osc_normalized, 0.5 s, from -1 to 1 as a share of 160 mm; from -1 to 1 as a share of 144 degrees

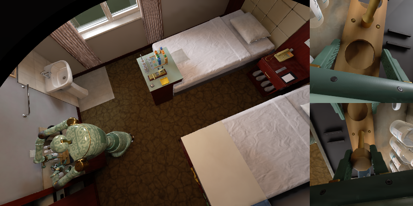R 544 -18 209, 1 0 -100, 100 5 1, 33. L 546 45 80, -1 -70 -71, -100 1 0, 79. Base. Camera -853 424 1810, -3 -33 -94, -91 40 -11

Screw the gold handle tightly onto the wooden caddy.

[-0.002, 0.001, 0.001, -0.005, 0.000, 0.260, 0.21, 0.000, 0.000, 0.000, 0.000, 0.000, 0.000, -0.23, 0.000, 0.000, 0.000]
